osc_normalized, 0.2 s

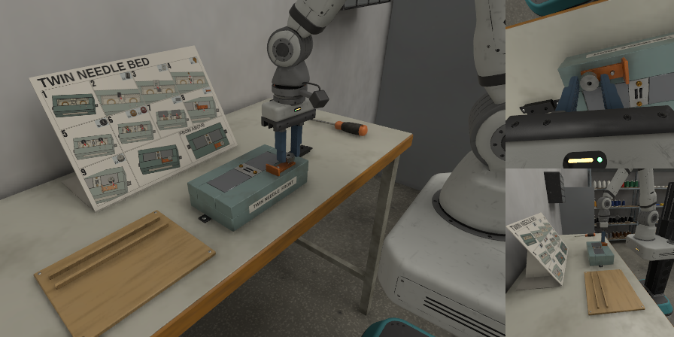R 424 89 888, 0 0 -100, 20 98 0, 31. Base. Camera 38 640 1229, 58 -65 -49, -76 -65 -4

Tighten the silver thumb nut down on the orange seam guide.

[0.001, 0.000, -0.002, -0.001, 0.003, 0.221, 0.64, 0.000, 0.000, 0.000]
